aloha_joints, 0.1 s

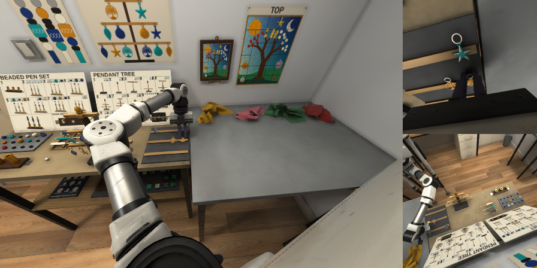R joints -18 103 96 74 66 103 -36, 755 -178 21, -29 11 -95, -35 -94 0, 14. Torso joints 463. Base. Camera 246 -37 483, 68 -33 -66, -44 -90 0
[-0.307, 1.791, 1.679, 1.286, 1.147, 1.794, -0.624, 0.13, 0.463, 0.000, 0.000, 0.000]

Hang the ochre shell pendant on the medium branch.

[-0.307, 1.795, 1.677, 1.285, 1.145, 1.798, -0.624, 0.00, 0.463, 0.000, 0.000, 0.000]
